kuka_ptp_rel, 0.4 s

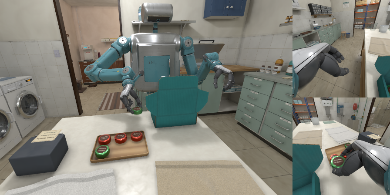R joints 42 47 -59 117 8 -73 123, 530 -191 105, 45 46 -76, 71 -70 0, 30, tips 15 15 124, 15 76 125, 6 44 63. L joints 10 15 7 133 13 -85 56, 479 279 175, 44 -43 -79, -77 -64 -8, 32, tips 15 -23 125, 21 -70 125, 4 -70 125. Torso joints 382. Base. Camera 1116 -210 384, -93 11 -35, 13 99 -2

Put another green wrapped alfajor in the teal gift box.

R: PTP_REL {A1 -1.63, A2 -11.07, A3 -5.22, A4 5.66, A5 -9.89, A6 -16.81, A7 4.12}
R: GRIP(15.5)
L: PTP_REL {A1 0.14, A2 0.03, A3 0.01, A4 0.05, A5 0.05, A6 -0.17, A7 0.02}
L: GRIP(31.5)
